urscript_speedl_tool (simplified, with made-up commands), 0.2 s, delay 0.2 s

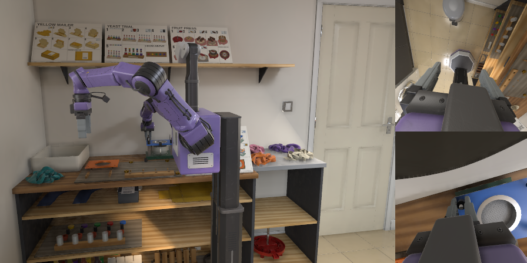R -369 435 2177, -2 94 34, 100 -1 8, 19. L -448 209 1160, 0 100 0, -18 0 98, 94. Base. Camera 1417, 0 17 98, 100 0 0

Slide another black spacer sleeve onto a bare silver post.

right: speedl(in_tool([0.000, 0.000, 0.000, 0.00, 0.00, 0.00]), a=5)
right: rq_move(153)
left: speedl(in_tool([0.000, 0.000, 0.000, 0.00, 0.00, 0.00]), a=5)
left: rq_move(0)
set_base([0.000, 0.000, 0.00])
